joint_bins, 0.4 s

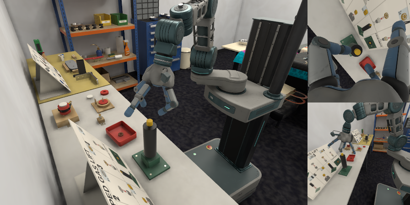R joints 39 -70 16 92 5 51 95, 613 127 1037, 33 14 -93, 38 -93 0, 57, tips 0 -39 141, 114 0 147, 0 37 141, -113 0 147. Torso joints 582. Base. Camera 851 593 1403, -40 -74 -54, -88 47 0

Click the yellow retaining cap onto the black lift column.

164 70 66 209 147 57 137 95 128 128 128 132 128 124 128 128 128 123 128 124 128 128 128 128
